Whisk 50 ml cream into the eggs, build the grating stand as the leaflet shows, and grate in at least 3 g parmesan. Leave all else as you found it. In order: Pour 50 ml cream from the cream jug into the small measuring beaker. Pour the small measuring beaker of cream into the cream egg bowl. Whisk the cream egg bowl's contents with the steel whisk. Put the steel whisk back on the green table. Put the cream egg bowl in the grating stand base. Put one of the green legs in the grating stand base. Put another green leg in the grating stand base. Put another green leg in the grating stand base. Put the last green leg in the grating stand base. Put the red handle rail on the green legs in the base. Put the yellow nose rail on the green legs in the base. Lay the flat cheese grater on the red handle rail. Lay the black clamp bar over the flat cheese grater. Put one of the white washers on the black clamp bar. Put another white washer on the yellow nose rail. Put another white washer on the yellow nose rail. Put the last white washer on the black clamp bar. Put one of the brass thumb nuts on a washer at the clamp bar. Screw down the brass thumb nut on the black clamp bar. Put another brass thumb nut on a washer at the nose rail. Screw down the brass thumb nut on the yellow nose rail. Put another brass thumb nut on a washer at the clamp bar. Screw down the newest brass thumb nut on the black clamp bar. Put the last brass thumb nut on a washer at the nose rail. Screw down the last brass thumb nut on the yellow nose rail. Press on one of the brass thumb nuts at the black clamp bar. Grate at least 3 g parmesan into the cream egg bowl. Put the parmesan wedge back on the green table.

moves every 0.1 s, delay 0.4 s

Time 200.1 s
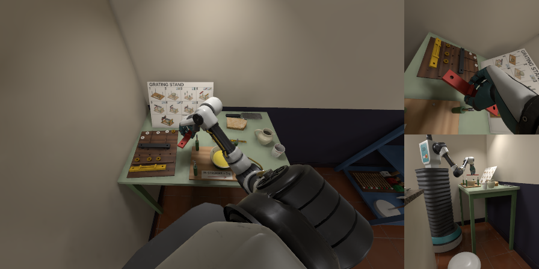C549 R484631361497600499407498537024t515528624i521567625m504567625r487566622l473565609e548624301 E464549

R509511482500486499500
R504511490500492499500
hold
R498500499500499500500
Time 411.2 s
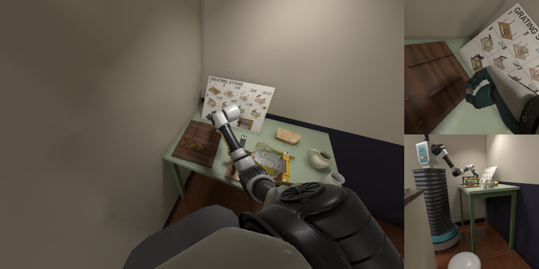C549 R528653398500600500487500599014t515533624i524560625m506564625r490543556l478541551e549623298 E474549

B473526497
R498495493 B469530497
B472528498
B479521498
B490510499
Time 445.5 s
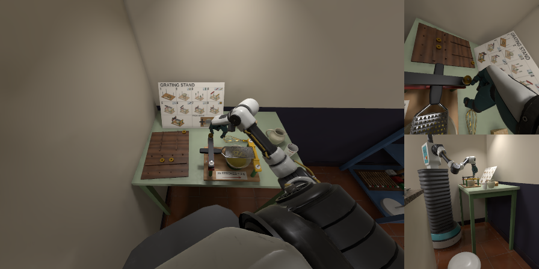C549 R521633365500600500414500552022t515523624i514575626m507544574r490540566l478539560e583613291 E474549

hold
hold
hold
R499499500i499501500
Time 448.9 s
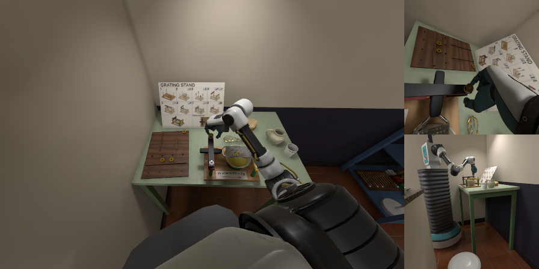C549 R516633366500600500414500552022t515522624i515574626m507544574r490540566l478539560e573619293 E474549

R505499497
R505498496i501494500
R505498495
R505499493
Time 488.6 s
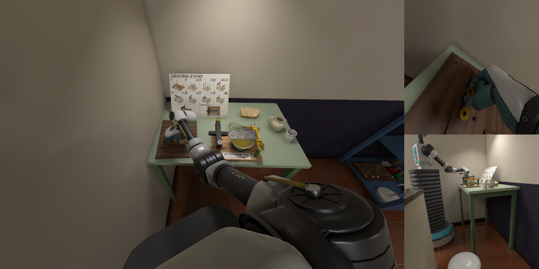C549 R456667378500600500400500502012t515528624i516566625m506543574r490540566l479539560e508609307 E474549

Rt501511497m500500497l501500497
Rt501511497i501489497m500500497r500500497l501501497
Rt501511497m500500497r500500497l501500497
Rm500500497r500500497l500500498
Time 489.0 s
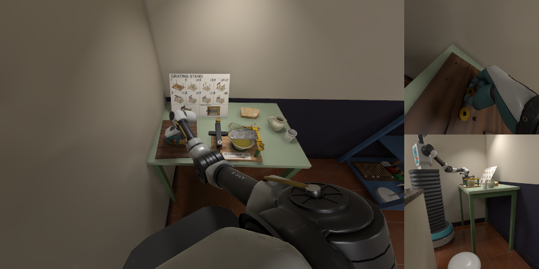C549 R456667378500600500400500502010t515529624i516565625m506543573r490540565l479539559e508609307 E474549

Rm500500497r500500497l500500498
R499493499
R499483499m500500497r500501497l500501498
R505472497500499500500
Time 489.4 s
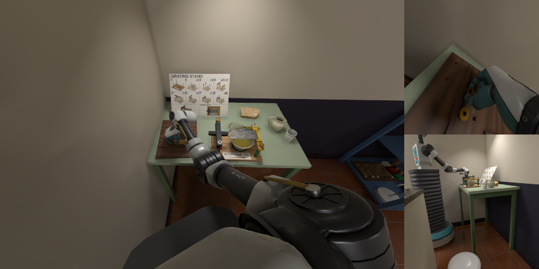C549 R456667378500600500400500502009t515530624i515564625m506544569r491540560l479539555e508609306 E474549

R515466493500497500500m500500497l500501498
R529464489500496500500m500501498r499501499
R539464486500495500500
R547465484499495500500
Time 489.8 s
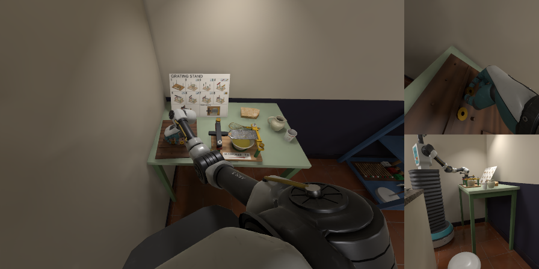C549 R457662378500600500400500502009t515530624i515564625m506544566r491541557l479540552e508609306 E474549

R550466483499495500500m500501499r500502499l500501500
R551469482499495500500
R552469482500495499500
R553471482499495499500
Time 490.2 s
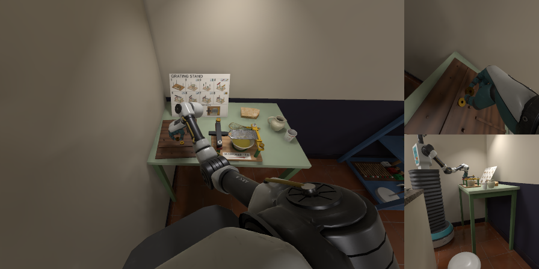C549 R467651374500600501400500497010t515530624i515564625m506544564r490541557l478541551e514614304 E474549

R553471482499495500500
R554473482499495500500
R554474481499495500500
R553477482499495500500
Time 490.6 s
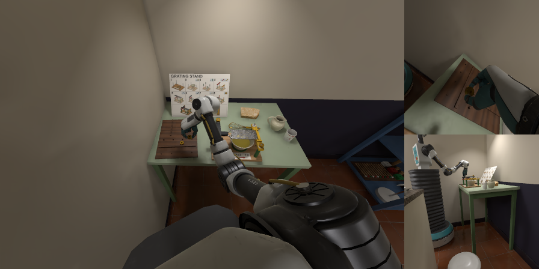C549 R486639368500600501400500491010t515530624i515564625m506545563r490543556l478542551e529619303 E474549

R550480483499495500500
R543487485499495500500
R534496487499495500500
R522502491499496500500
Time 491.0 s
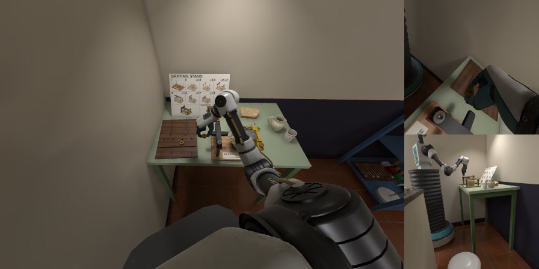C549 R508629361500600501401500484010t515530624i515564625m506545563r490543556l478542551e561616303 E474549

R510502495
hold
hold
hold
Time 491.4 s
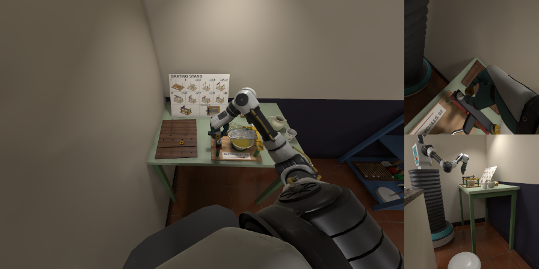C549 R522627356500600500403500478010t515530624i515564625m506545563r490543556l478542551e582606301 E474549

R500502500
R500505500
hold
hold
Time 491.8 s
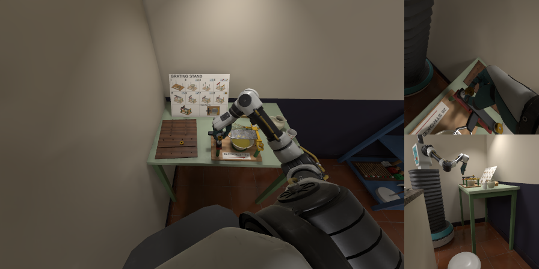C549 R523627356500600500403500477010t515530624i515564625m506545563r490543556l478542551e583606300 E474549

hold
R499499499
R499501499
R498503499
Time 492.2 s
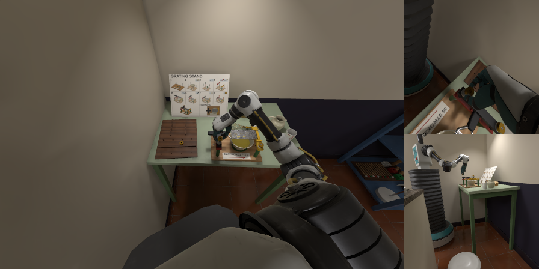C549 R523629356500600500403500477010t515530624i515564625m506545563r490543556l478542551e583606300 E474549

R498505499t500511497
R499505499
R499505499
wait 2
R499498499
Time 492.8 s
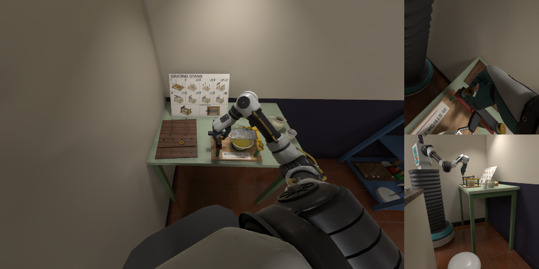C549 R523631356500600500403500477010t515530624i515564625m506545563r490543556l478542551e582607300 E474549

hold
Rt501509498i502491498
Rt501504499i501496499
Rt500499500i500501500
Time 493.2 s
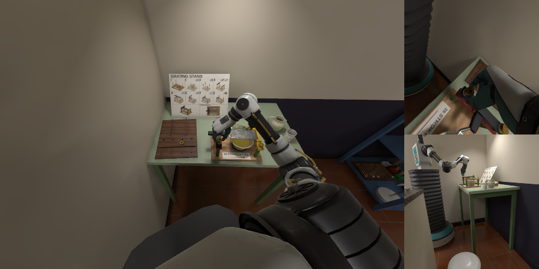C549 R523632356500600500403500477010t514530624i515564625m506545563r490543556l478542551e582608299 E474549

Rt500497500i499503500
Rt500496500i500505500
Rt501494500i500506500m500499504r500498504l501498502
Ri500504500m500498507r500499503l500499503
Rm500498507r500498507l501498506
Rt500499500m500499507
Rm500500505r500500504l500500503
Rm500500502r500500502l500500502
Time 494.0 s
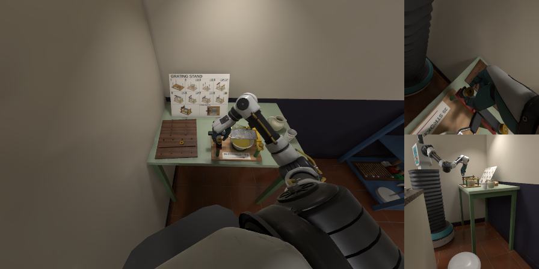C549 R523632356500600500403500477017t514525624i515570625m506545563r490543557l478541552e582608299 E474549

Rm500501502r500500502l500500502
hold
hold
R502498500r500499501
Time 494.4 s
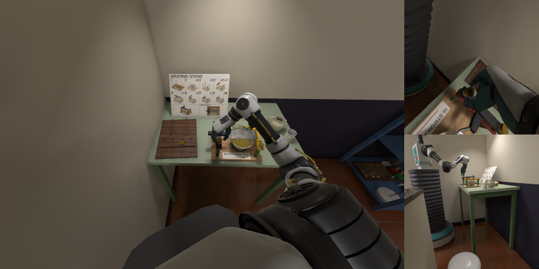C549 R523632356500600500403500477020t515522624i515572625m506543573r490541563l479540557e582608299 E474549

R506497503
R508498510
R510498516
R514499515
R520498508i500495500
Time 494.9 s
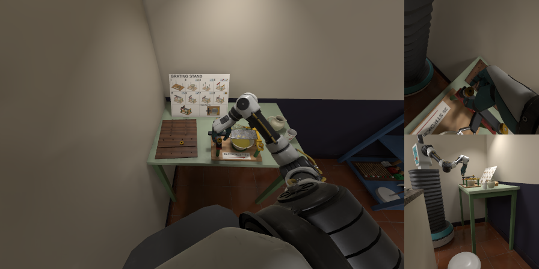C549 R523632356500600500403500477021t515522624i515572625m507544574r490540566l479540559e582608299 E474549

R522499495
R518499483i501492499
R505499474500499500500i502491499
R492499471i502495499
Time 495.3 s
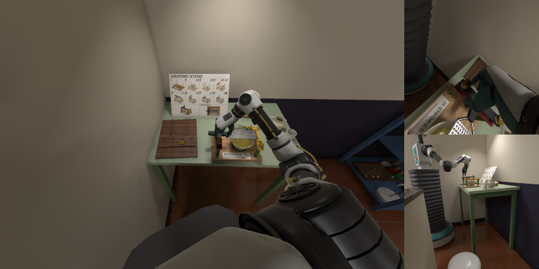C549 R529632362500600500403500477024t515522624i514577626m507544574r490540566l479540559e584605301 E474549

R480498482
R475499497i500503500
R479499512i499504501
R488500521i499505501
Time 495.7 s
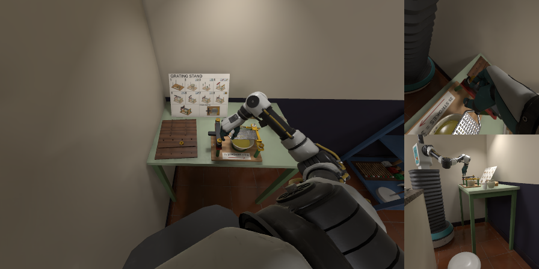C549 R531632355500600500403500477019t515522624i516567625m507544574r490540566l479540559e594598296 E474549

R502499524i498504501
R514499520i499500500
R522499508i499498500
R523499494
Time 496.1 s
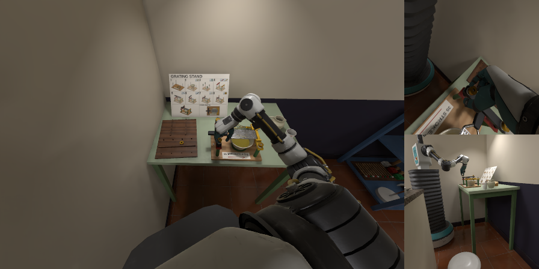C549 R525632357499600500403499477021t515522624i516573626m507544574r490540566l479540559e584606300 E474549

R515498481i500496499
R504498474i501495499
R490498475
R479499483
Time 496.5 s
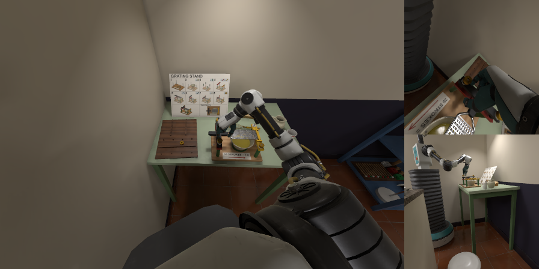C549 R531632361499600500403499477022t515522624i514575626m507544574r490540566l479540559e587603300 E474549

R475499498i500504501
R478499511i500506501
R488499521i499507501
R500499525i498505501
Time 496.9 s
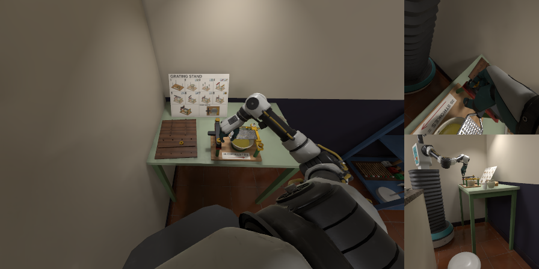C549 R530632354500600500403500477018t515522624i515566624m507544574r490540566l479540559e592600297 E474549

R513499519i499500500
R521499508i500498500
R522499493i500497499
R516498482i501495499
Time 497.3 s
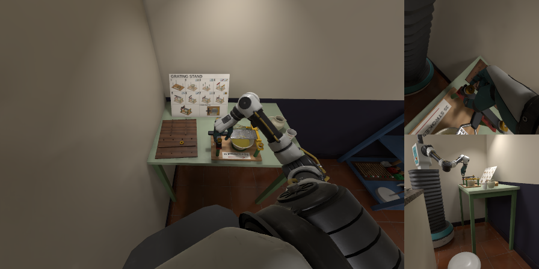C549 R525632359499600500403499477022t515522624i515575626m507544574r490540566l479540559e584606300 E474549

R503498474i502494499
R490498472i501498500
R479499483
R475499497i500503501
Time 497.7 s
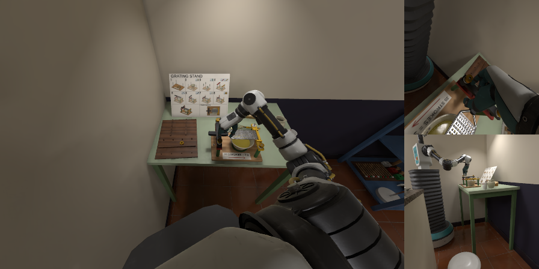C549 R533632360500600500402500478021t515522624i514572625m507544574r490540566l479540559e590600298 E474549

R479499512i500502501
R488499521i499505501
R501500524i498504501
R513500520
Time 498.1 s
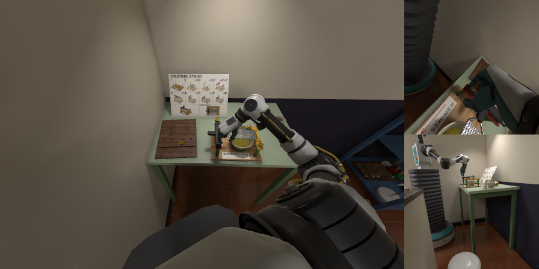C549 R528632354500600500403500477019t515522624i516567624m507544574r490540566l479540559e592599297 E474549

R521499507i499498500
R523498494i500496499
R514498481i500496499
R504498474i501495499
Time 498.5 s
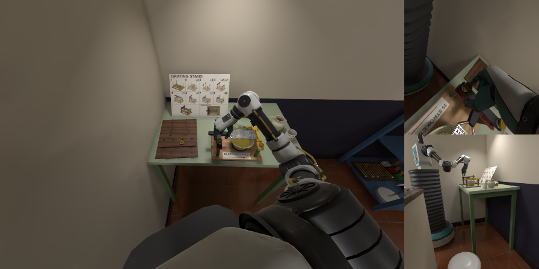C549 R526632360499600500403499477022t515522624i515575626m507544574r490540566l479540559e583607300 E474549

R489498475i501498500
R479499483
R475499498i500503501
R478499511i499506501
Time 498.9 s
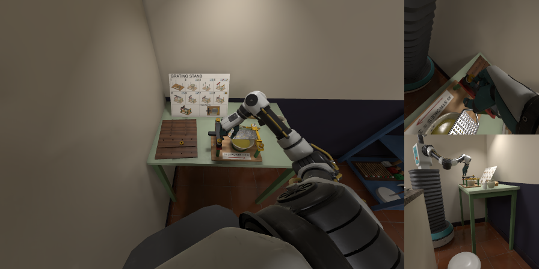C549 R533632357500600500403500477019t515522624i515568625m507544574r490540566l479540559e592599297 E474549

R488499521i499507501
R500499525i498505500
R514499519
R522499509i499498499
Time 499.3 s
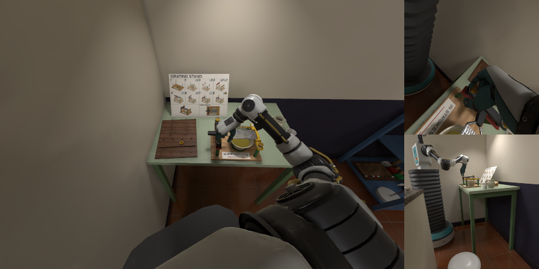C549 R527632355500600500403500477018t515522624i516567625m507544574r490540566l479540559e590602298 E474549

R522499494i500496500
R515498481i501495500
R502498474
R490498474i501499500
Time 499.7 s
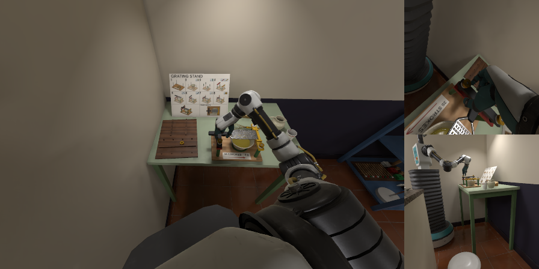C549 R528632361500600500403500477023t515522624i514576626m507544574r490540566l479540559e583606301 E474549

R479499485
R475499498i500503500
R478499512i500504500
R487499521i499505501
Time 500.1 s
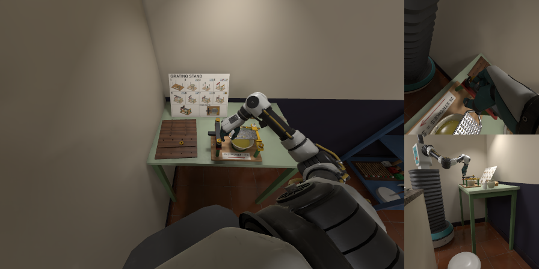C549 R531632355500600500403500477019t515522624i515568625m507544574r490540566l479540559e593598297 E474549

R502499524i498504501
R514499519
R521499507i499498500
R522498494i500495499
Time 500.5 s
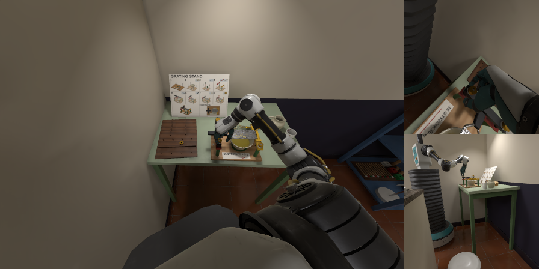C549 R525632356499600500403499477021t515522624i516572625m507544574r490540566l479540559e587605298 E474549

R514498481i501495499
R504498474i501494499
R490498475i501498500
R479499483
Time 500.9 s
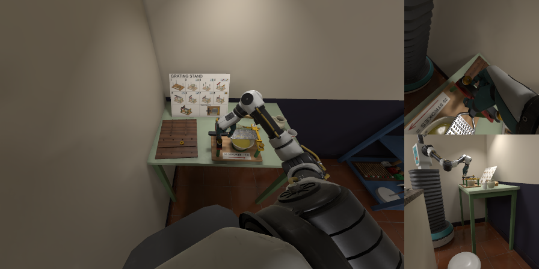C549 R530633362499600500403499477023t515522624i513576626m507544574r490540566l479540559e584605301 E474549

R475499499i500503500
R478499511
R488499521i499508501
R500499525i498505501
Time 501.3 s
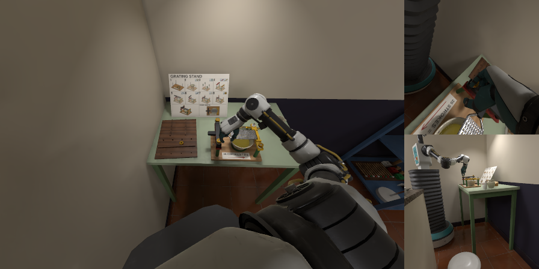C549 R531632355500600500403500477019t515522624i515567625m507544574r490540566l479540559e593598297 E474549

R513500520
R522499509i499498500
R522499493i500496500
R516498482
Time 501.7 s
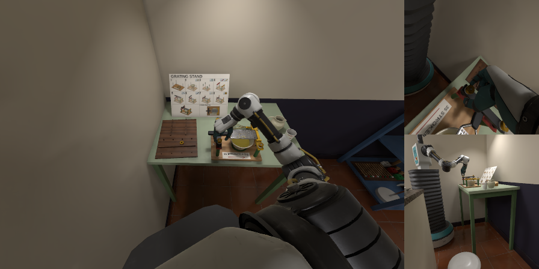C549 R525632358499600500403499477022t515522624i516575625m507544574r490540566l479540559e584606300 E474549

R508498482i501494500
Ri501498500
R498498495i501500500
Ri500501500
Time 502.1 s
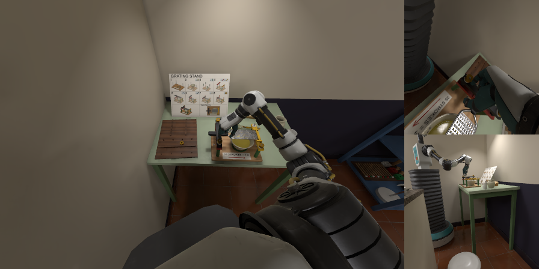C549 R532633361500600501403500478022t515522624i514574626m507544574r490540566l479540559e587603299 E474549

hold
R498499501
R497499500
R495499498
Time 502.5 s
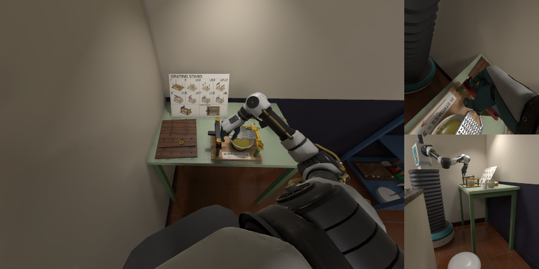C549 R533633358500600500403500477020t515522624i515570626m507544574r490540566l479540559e593599298 E474549

R495499496
R494499494i499503500
R494499493i499505500
R494499493i499507500
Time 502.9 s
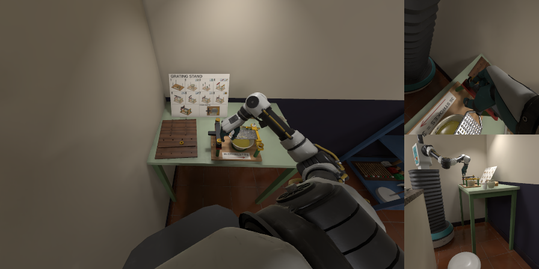C549 R533633358500600500403500477020t515522624i515569625m507544574r490540566l479540559e592599298 E474549

R493499494
R492499495i499510501
R490499496i499512502
R489499497i499514502
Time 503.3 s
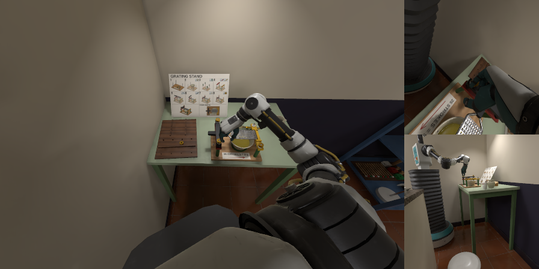C549 R531633356500600500403500477018t515522624i515566624m507544574r490540566l479540559e593599297 E474549

R489499499i499515503
R489498501i498517502
R489498503i497517502
R489499505i497518502
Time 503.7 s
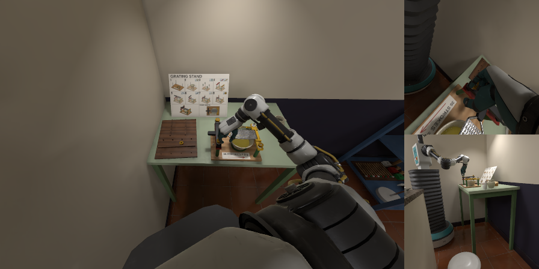C549 R529633355500600500403500477017t515522624i516565624m507544574r490540566l479540559e591601297 E474549

R498499501500500500500i496519501
Ri496520501
Ri495520501
Ri496517500
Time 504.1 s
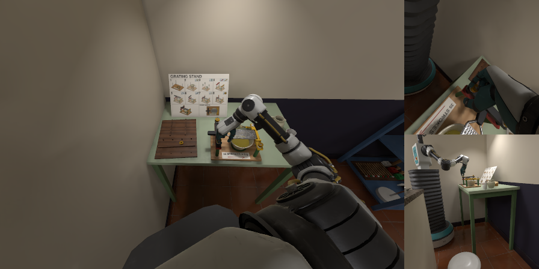C549 R527633355500600500403500476018t515522624i517566625m507544574r490540566l479540559e588603298 E474549

hold
hold
R494483499500502500500t500498500i496518500
R490468499500503500500
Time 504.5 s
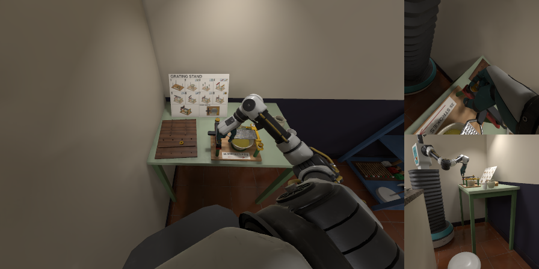C549 R529633354501600500403501476021t515522624i515571626m507544574r490540566l479540559e590602297 E474549

R478470505500504499500i497511499
R465487511499504499500i502491500
R453503517499505499500i503486500
R448510520499505498500i502488500
R447515521499505498500i501494500
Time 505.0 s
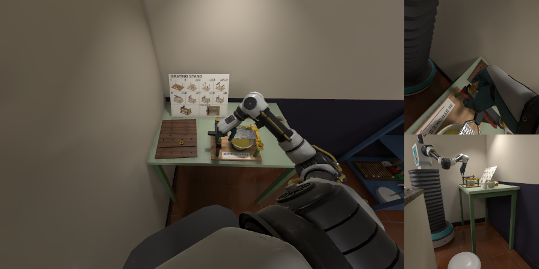C549 R527626354501600500402501478030t515521624i512588626m507544574r490540566l479540559e590600300 E474549

R447519520500505499500
R449522520500505499500
R450524520501505499500
R451527520501505500500
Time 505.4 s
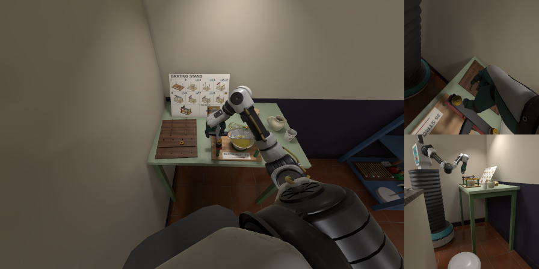C549 R511627360502600498401502484025t515520624i515575626m507544574r490540566l479540559e559615305 E474549

R452529520502506500500
R454532519502506501500
R456534519503506501500
R461540517503506501500
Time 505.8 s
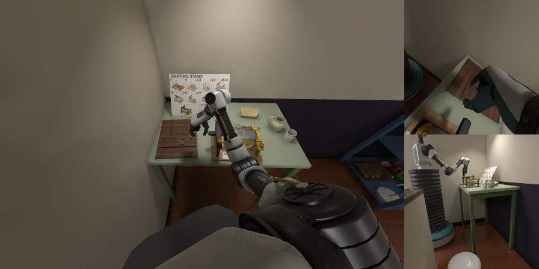C549 R492635368503600497400502490024t515520624i515574626m507544574r490540566l479540559e533617306 E474549

R468545515503506501500
R479538510502505501500
R490521505
hold
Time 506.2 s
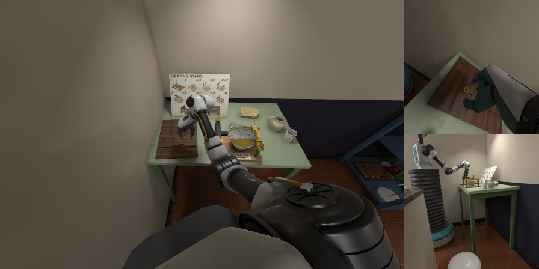C549 R475647375501600498400501498024t515520624i515574626m507544574r490540566l479540559e519614306 E474549

hold
hold
hold
R500499499
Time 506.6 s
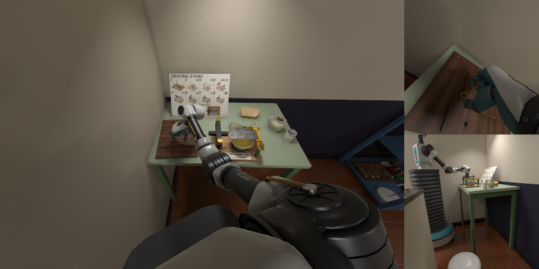C549 R468659379500600499400500503024t515520624i515574626m507544574r490540566l479540559e515612306 E474549

R501499499
hold
hold
hold
R502507498
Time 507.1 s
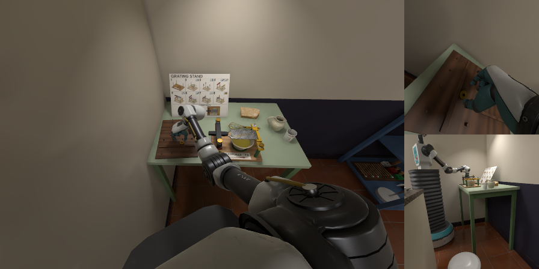C549 R468660379500600500400500503024t515520624i515574626m507544574r490540566l479540559e515613306 E474549

R503515498
R503520497
R501515498
R500509498
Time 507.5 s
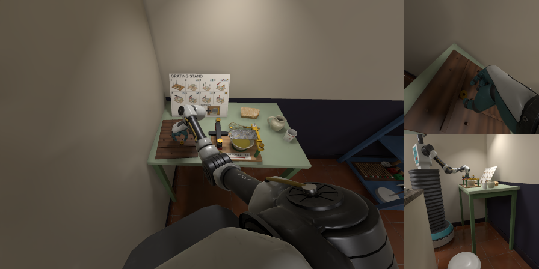C549 R468660379500600500400500503024t515520624i515574626m507544574r490540566l479540559e515613306 E474549

R500503499
hold
hold
Rt500504500i500493499
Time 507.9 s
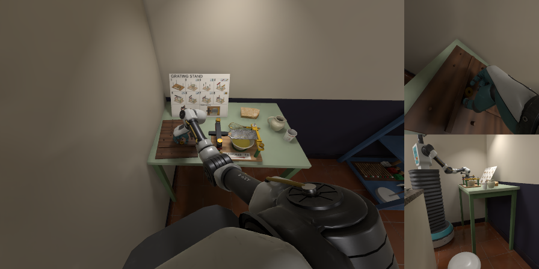C549 R469667379500600500400500503024t515520624i515574626m507544574r490540566l479540559e516613306 E474549

hold
Rt500504500i500494500
Rt500504500i500496500
Rt500504500i500496500
Rt500504500i500495500
